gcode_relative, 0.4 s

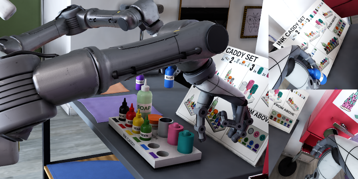R 467 -527 184, 0 0 -100, 97 -26 0, 56, tips 13 15 134, 25 86 135, 7 87 135, -11 44 71. L 670 5 167, 0 0 -100, -84 55 0, 25, tips 15 -28 134, 26 -70 135, 6 -70 135, -11 -47 60. Base. Camera -56 -1136 525, 44 85 -31, 90 -44 6

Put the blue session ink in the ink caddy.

T1 G91 G1 X0.0 Y0.0 Z0.0 A0.0 B0.0 C0.0 S56.0
T2 G91 G1 X-29.2 Y-73.5 Z8.6 A-0.1 B-0.2 C-2.9 S10.5
